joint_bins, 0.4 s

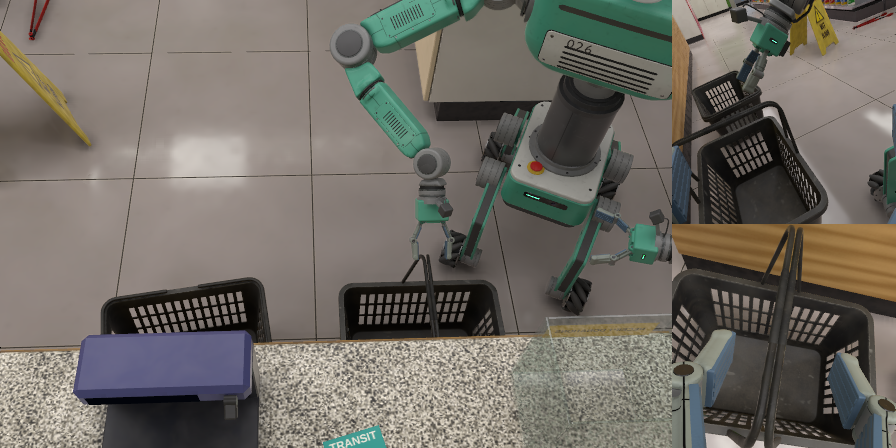R joints 52 53 94 113 15 42 62, 528 -216 476, 67 33 -66, 44 -90 0, 64. L joints 99 37 25 115 69 -47 -5, 386 107 572, 11 -98 -15, -99 -11 -5, 116. Torso joints 18. Base. Camera 1394 -113 1888, -51 -20 -84, -41 91 2

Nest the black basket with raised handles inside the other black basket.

123 95 129 76 126 109 122 140 128 128 128 128 128 128 128 255 128 128 128 128
